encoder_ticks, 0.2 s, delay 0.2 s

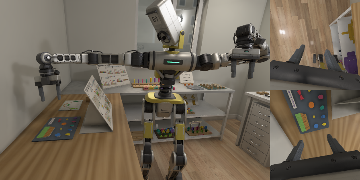R joints 101 94 -98 61 -83 89 -44, 307 -671 213, 13 11 -99, -21 97 8, 69. L joints 135 74 -99 129 -73 95 -134, 346 269 384, 34 -6 -94, -17 -98 0, 60. Torso joints 417. Base. Camera 1024 -213 495, -96 -2 -29, -3 100 4
3203,3120,930,2746,1105,3065,1543,69,3583,2895,923,3516,1217,3127,523,60,417,0,0,2048

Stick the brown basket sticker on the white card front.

3044,3027,811,2584,1280,2885,1430,69,3583,2895,923,3516,1217,3127,523,60,417,0,0,2048
